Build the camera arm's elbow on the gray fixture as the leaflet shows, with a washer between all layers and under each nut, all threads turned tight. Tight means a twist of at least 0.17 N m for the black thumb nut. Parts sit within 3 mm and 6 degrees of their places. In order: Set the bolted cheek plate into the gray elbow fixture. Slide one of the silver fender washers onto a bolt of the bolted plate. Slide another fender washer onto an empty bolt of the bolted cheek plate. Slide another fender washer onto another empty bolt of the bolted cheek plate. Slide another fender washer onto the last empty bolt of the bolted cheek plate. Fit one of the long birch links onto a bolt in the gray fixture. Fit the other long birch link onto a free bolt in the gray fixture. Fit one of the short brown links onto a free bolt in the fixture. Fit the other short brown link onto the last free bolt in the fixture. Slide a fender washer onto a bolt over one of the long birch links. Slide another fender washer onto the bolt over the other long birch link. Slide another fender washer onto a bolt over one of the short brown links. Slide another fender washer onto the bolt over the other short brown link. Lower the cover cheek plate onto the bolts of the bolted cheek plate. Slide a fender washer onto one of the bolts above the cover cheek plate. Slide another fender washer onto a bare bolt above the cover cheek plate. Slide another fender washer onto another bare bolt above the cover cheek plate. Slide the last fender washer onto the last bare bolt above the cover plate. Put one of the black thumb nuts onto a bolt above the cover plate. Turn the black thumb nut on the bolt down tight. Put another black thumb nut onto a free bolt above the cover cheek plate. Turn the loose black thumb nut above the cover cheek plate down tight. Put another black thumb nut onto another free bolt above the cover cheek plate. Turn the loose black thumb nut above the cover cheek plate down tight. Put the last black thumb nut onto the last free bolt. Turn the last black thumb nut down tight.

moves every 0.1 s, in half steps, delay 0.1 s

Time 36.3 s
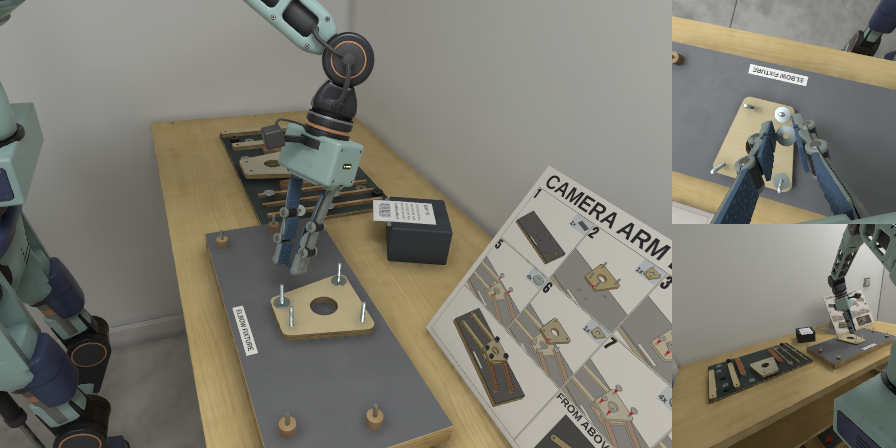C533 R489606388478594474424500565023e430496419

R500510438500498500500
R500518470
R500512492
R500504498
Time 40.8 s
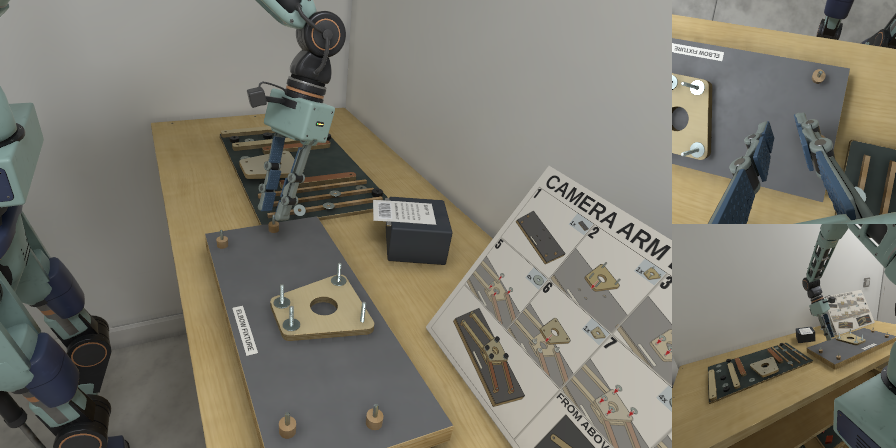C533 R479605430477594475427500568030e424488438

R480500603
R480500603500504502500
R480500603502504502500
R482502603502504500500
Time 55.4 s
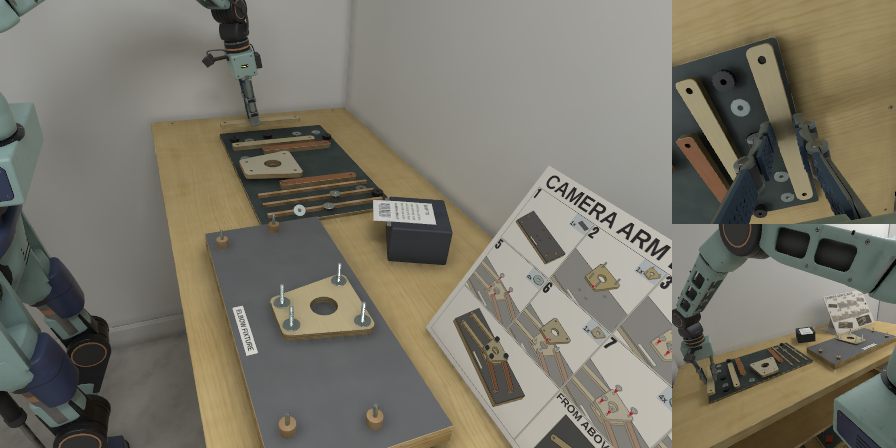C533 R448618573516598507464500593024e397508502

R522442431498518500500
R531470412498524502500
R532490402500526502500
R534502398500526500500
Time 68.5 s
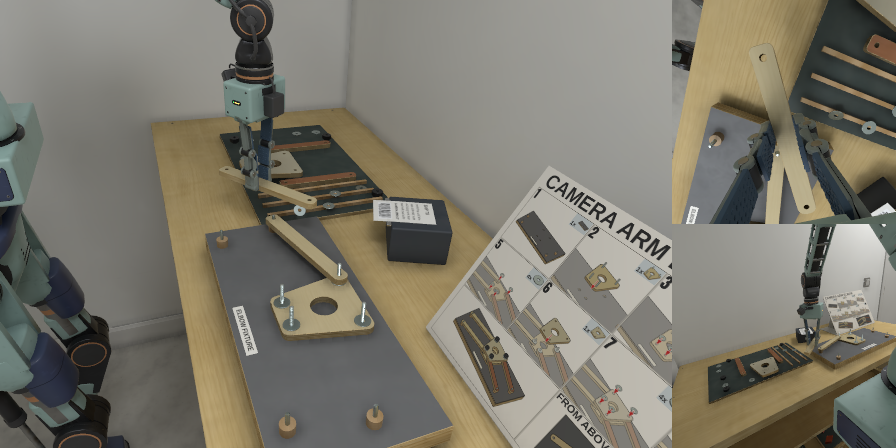C533 R468606450500600500556500583024e406474447

R508500396500528500500
R508500396500528500500
R510500400498528500500
R509502410498524500500
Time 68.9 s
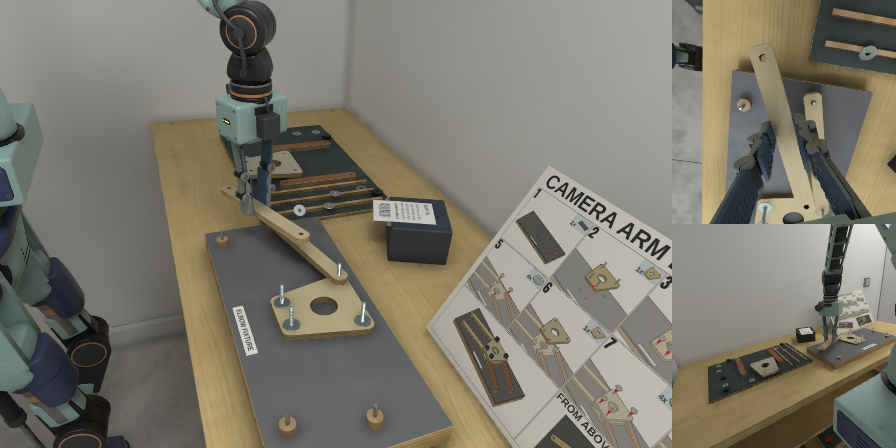C533 R470606427500600500572500569024e408474439

R505508440498516500500
R502512468500508500500
R501510488498504500500
hold
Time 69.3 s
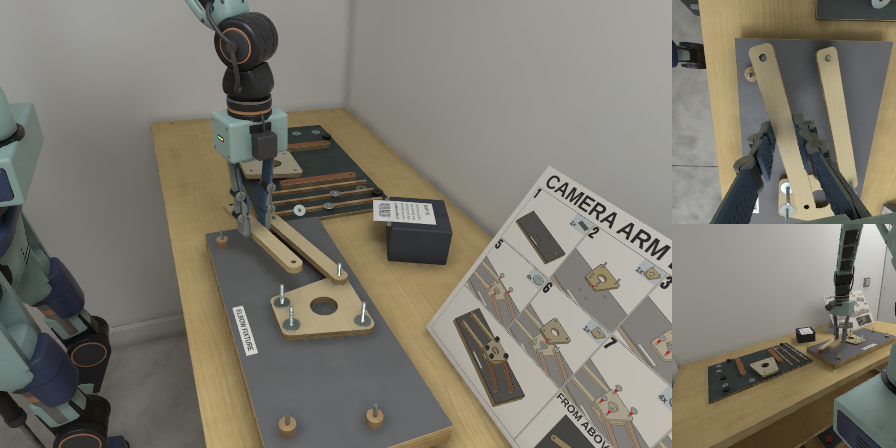C533 R471607416500600500580500561024e411476434

R500500500500500500500
hold
hold
hold
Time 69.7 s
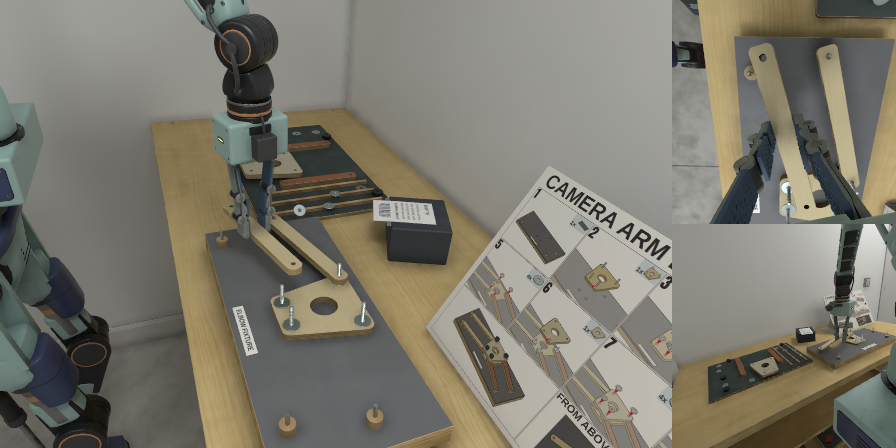C533 R471608416500600500580500560024e412476434

R493502488
R484502473
R482502469500498500500
R484502473
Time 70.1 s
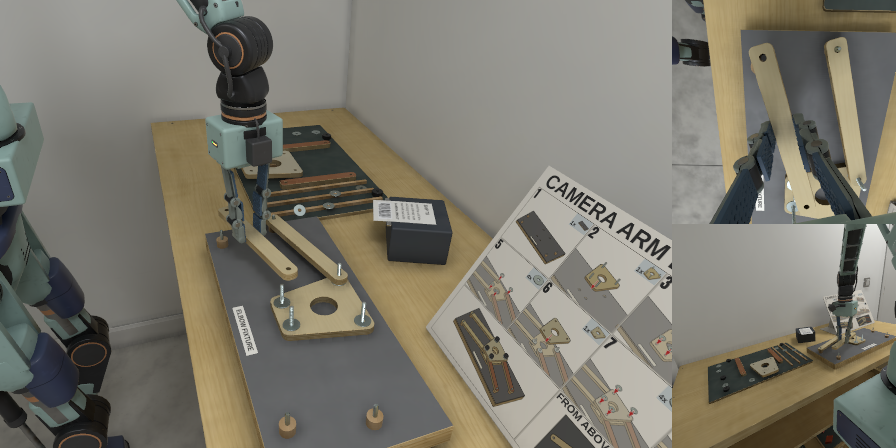C533 R469608412500600500580500561024e411476432

R491504485
R496506494500500500500
R500510500
R500512500
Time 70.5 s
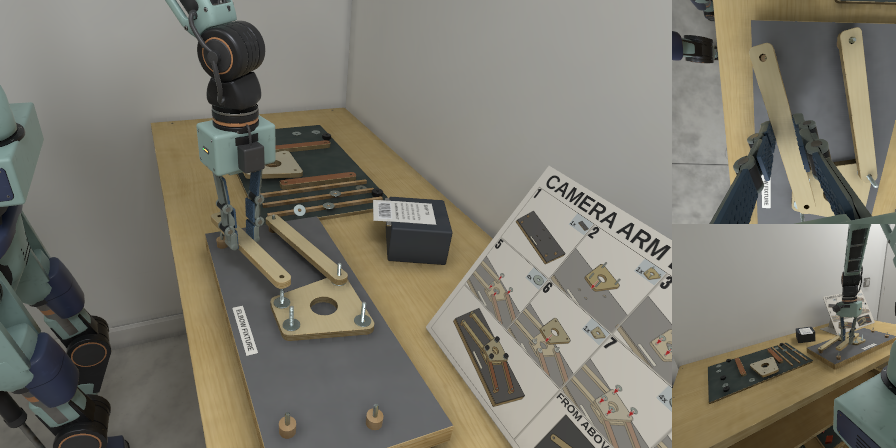C533 R467609409500600500579500561024e411475430

R500514500
R500516500
R500516500
R500516500
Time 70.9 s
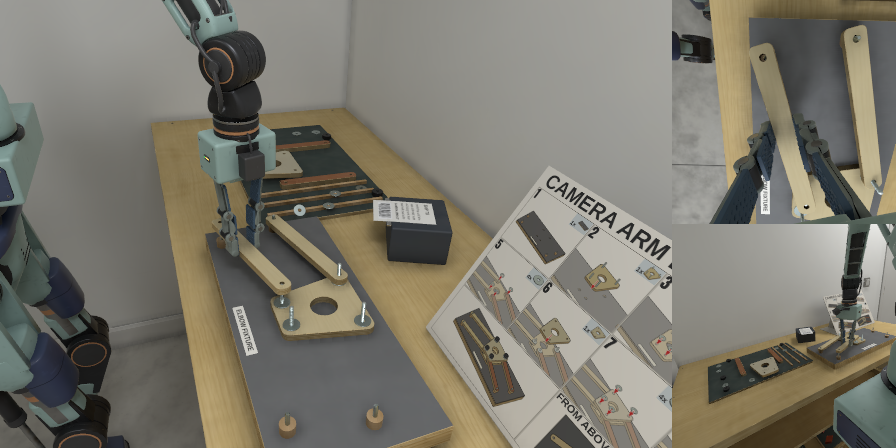C533 R468612409500600500579500561024e413477430

R500520500
R500524502
R500520500
R500510500
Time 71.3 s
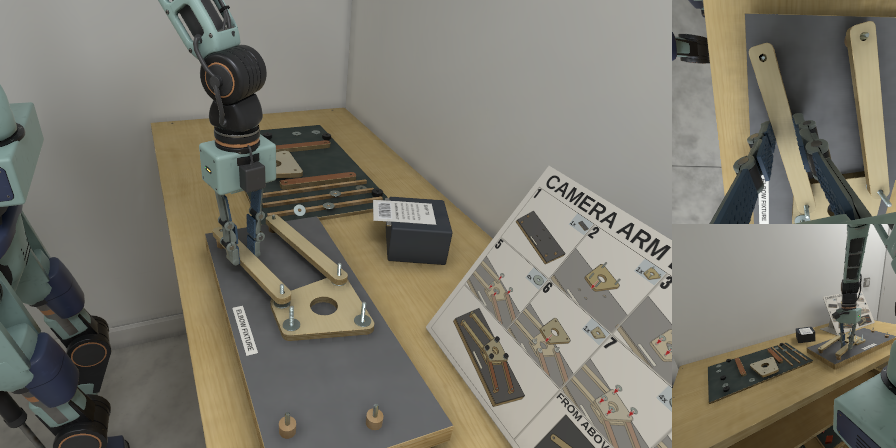C533 R468617409500600500579500561024e415479430

R500504500
hold
hold
hold
R500500500500500500510
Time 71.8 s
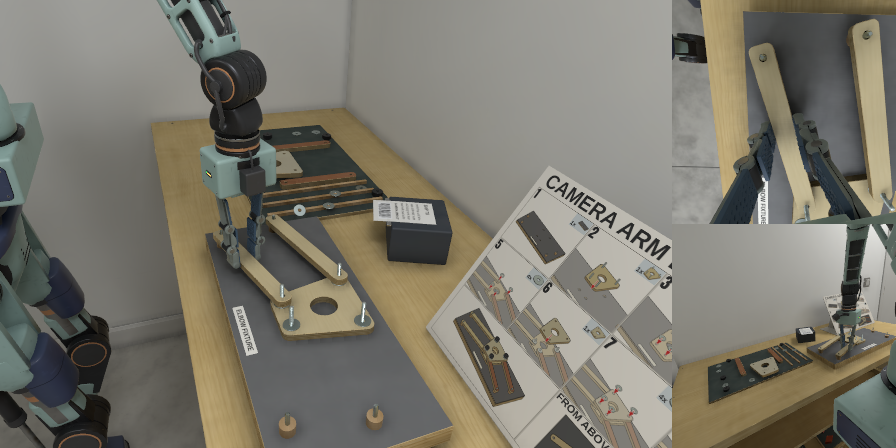C533 R468618409500600500579500561024e416480429

R500500500500500500509
hold
hold
R500488500
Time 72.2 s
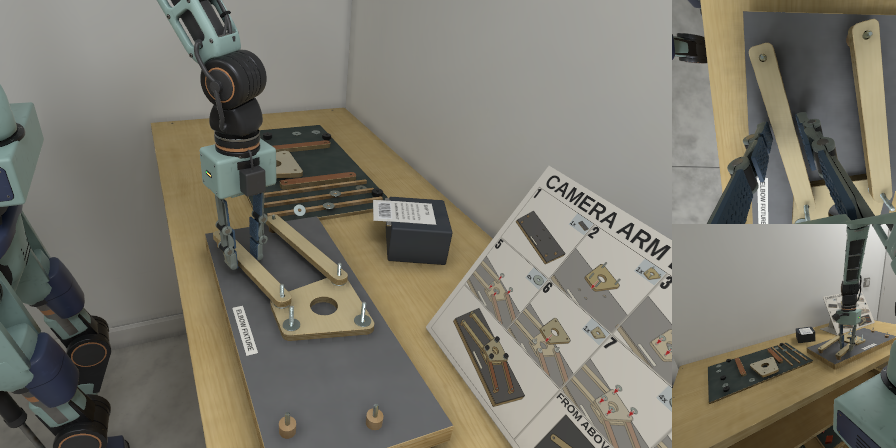C533 R468618409500600500579500561034e416480429

R500466500
R499448514500496500500
R502442536500490498500
R506454564498482498500
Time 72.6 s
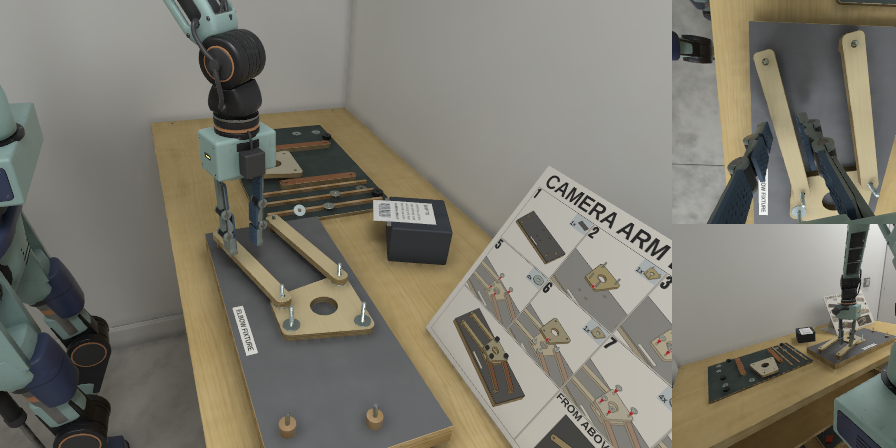C533 R468610411500600500578500563034e412477431

R509478591496476498500
R510496605496472498500
R510502609498472498500
R508500609498472498500
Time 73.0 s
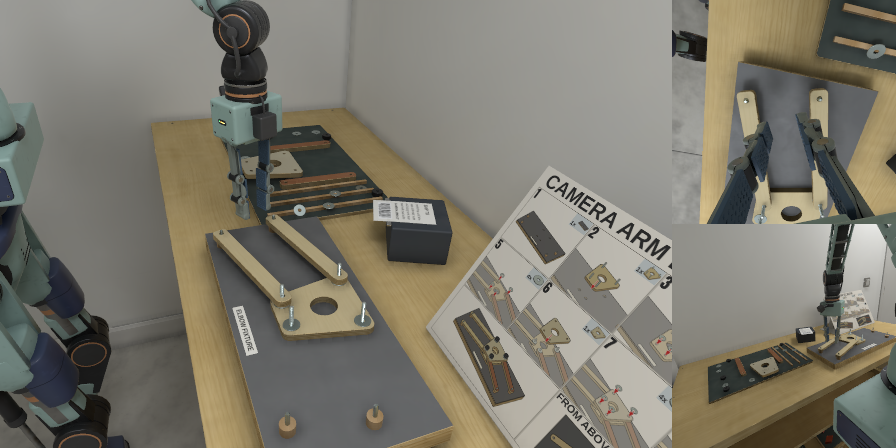C533 R469605431502600498565500576034e407473439

R510500609498470498500
R510500609498472496500
R508502607498472496500
R510500609500470496500
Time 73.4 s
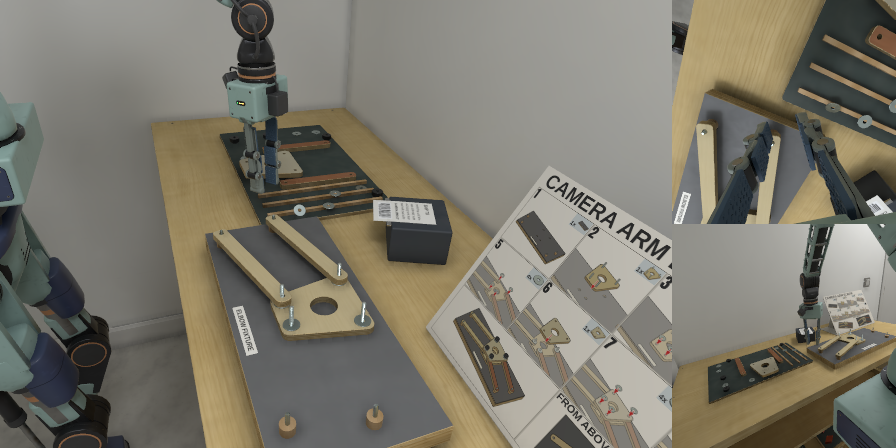C533 R471606455505600497547501588034e406474448

R510500607500472496500
R510500607500472496500
R508500611500470496500
R508500609500472496500
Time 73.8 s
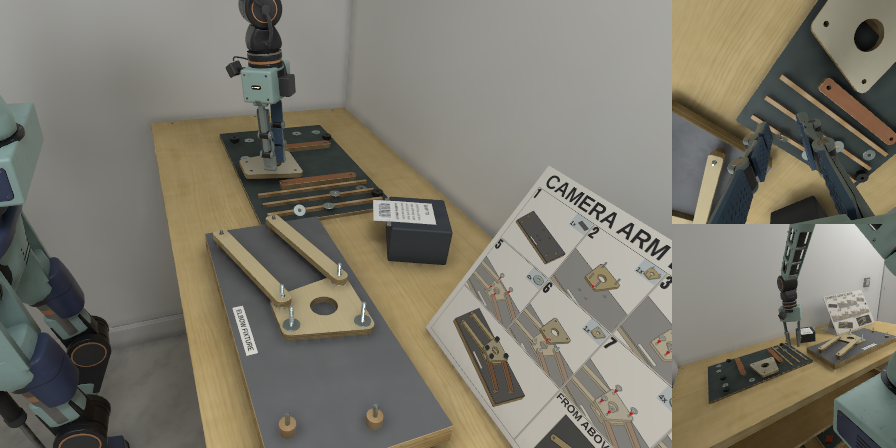C533 R473605479508600497527500596034e406477458

R510500607500472496500
R510500607500472496500
R510500609500470496500
R510502609502470496500
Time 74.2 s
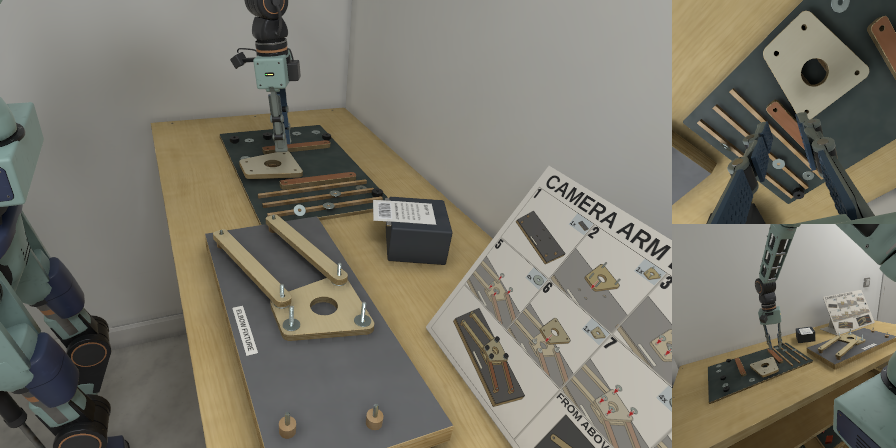C533 R475605502511599499506501600034e407482467

R510502609502472496500
R510500607502472496500
R510500609502470494500
R510504607502472494500
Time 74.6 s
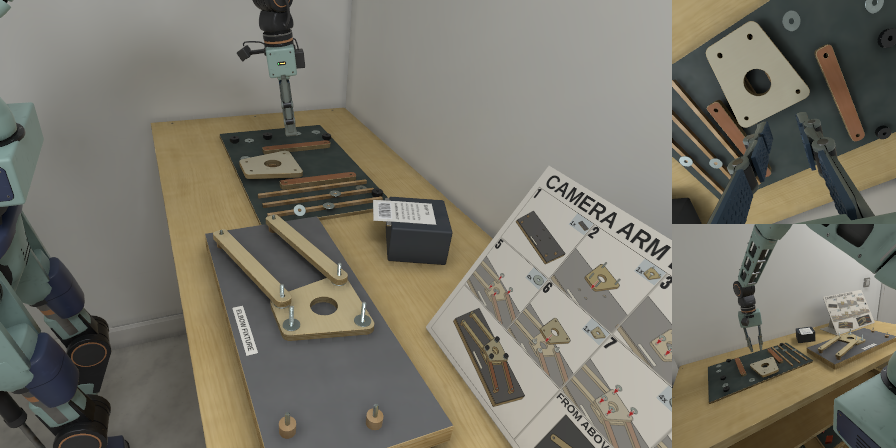C533 R478606526514599502484500599034e409490476

R508512607502472496500
R507536585502478496500
R505566554502486496500
R502572526502492498500
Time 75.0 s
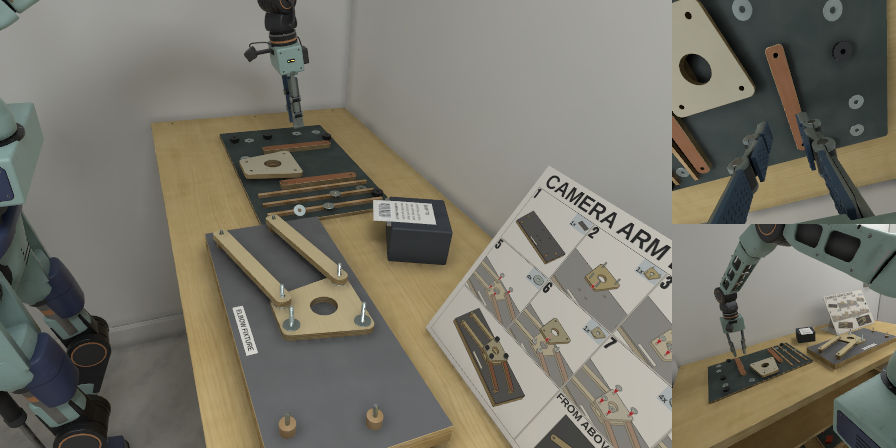C533 R479611546516599505466500594034e412501486

R502554508
R502530500
R500512498
R500504498
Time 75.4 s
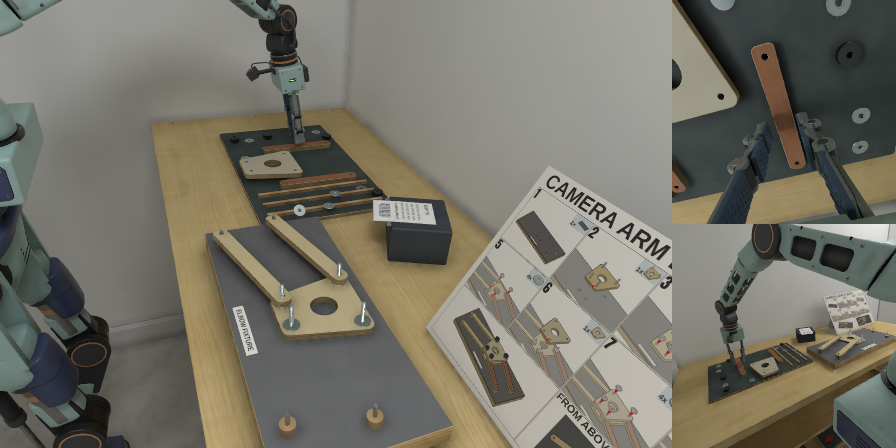C533 R479621548516599506464500593034e414509489

hold
R500500500
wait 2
R500512500
R500526502
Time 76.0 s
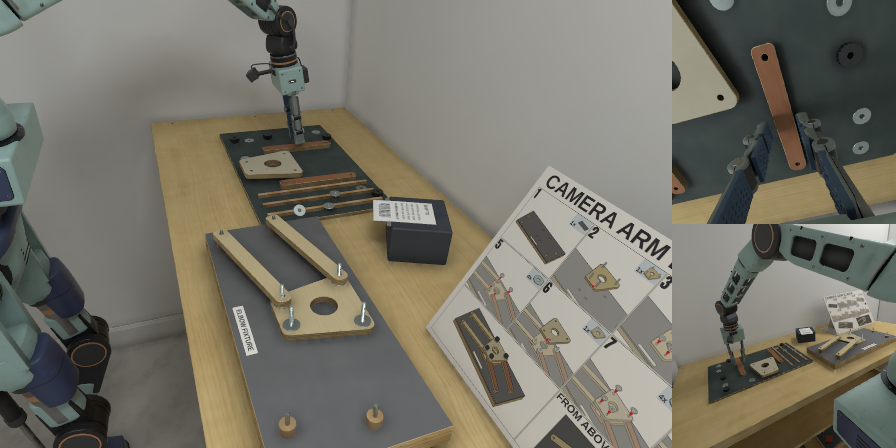C533 R479621548516598506464500593034e414509489

R500528502
R500520500
R500512500
hold
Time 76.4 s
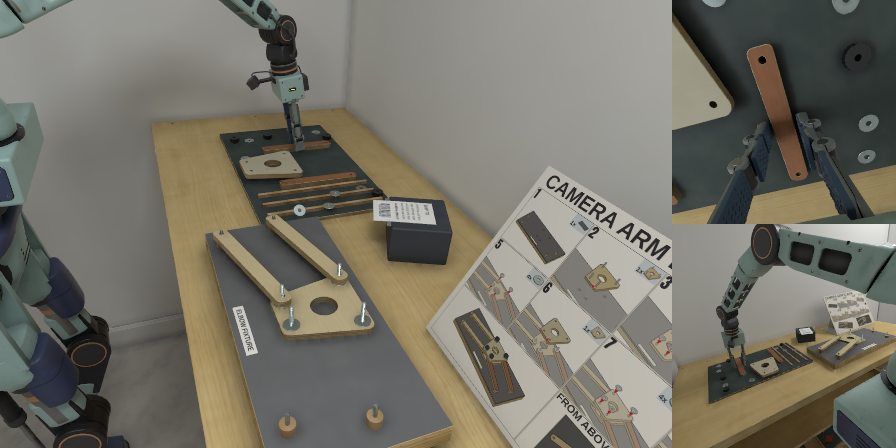C533 R479627548516599506464500593034e415512490

hold
R498500500500500500482
hold
R500500500
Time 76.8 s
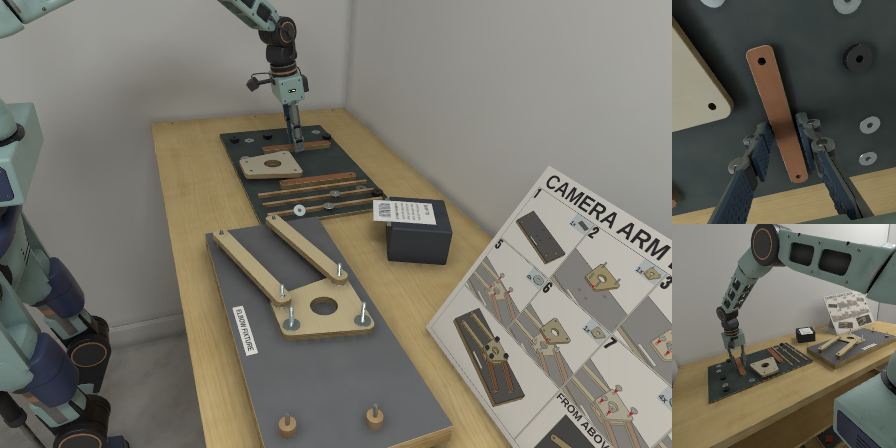C533 R479627548516599506464500593029e415513490

hold
hold
hold
hold
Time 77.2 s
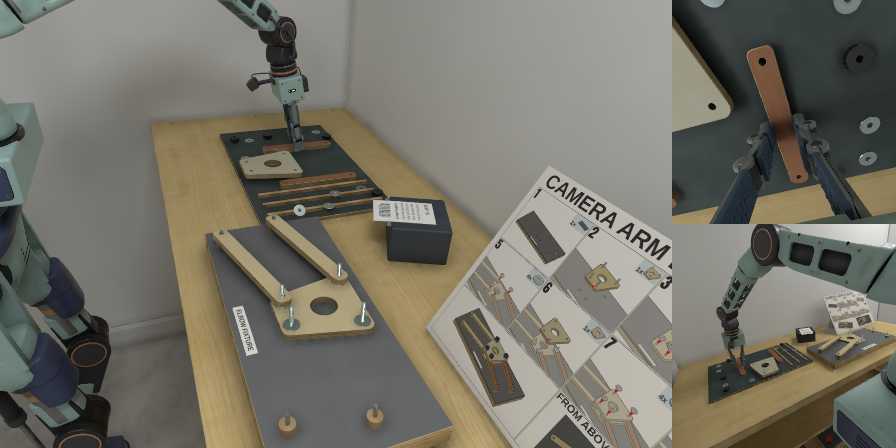C533 R479627548516599506464500593025e415513490

hold
R500476500
R500450498
R500420494500502500500
R505406484500506500500
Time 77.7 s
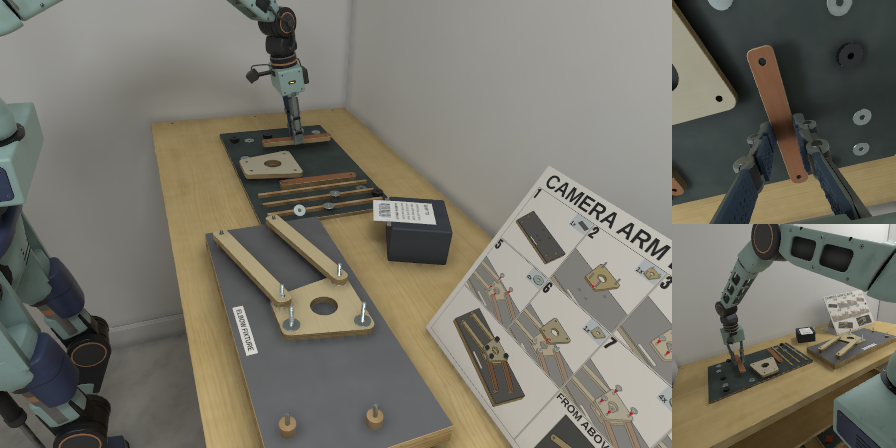C533 R479620548516598506464500593025e414510489

R513418453500514500500
R519446419498524502500
R524476401500530502500
R526494395500532500500
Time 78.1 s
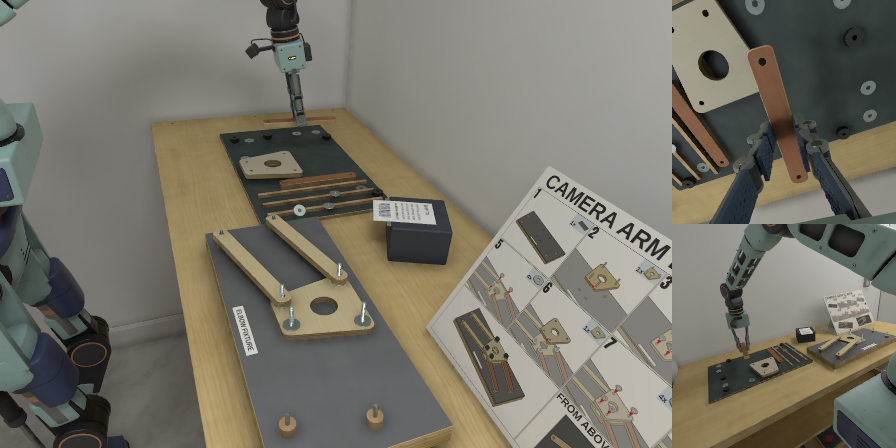C533 R482605536517598504477500597025e411497483

R526502391498532500500
R526502391498532500500
R526502391500534500500
R526502391498534500500
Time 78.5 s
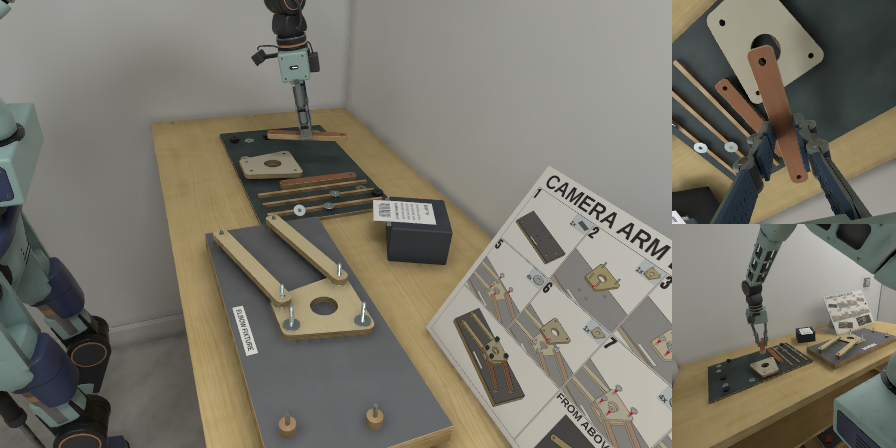C533 R488605512518598500501499600025e412490474

R526500391498532500500
R526502391500532502500
R526500393500532500500
R526500391498534500500
